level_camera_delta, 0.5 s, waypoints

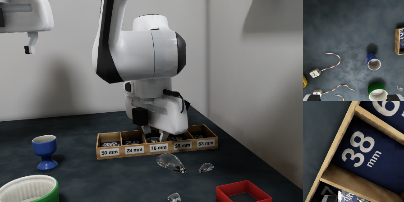R -2 247 673, 0 100 0, 60 0 -80, 38. L -310 17 637, 0 100 0, 100 0 -2, 80. Camera 267, -1 22 97, 100 4 0

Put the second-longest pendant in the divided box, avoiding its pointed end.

R501500500500499500491 L500500500
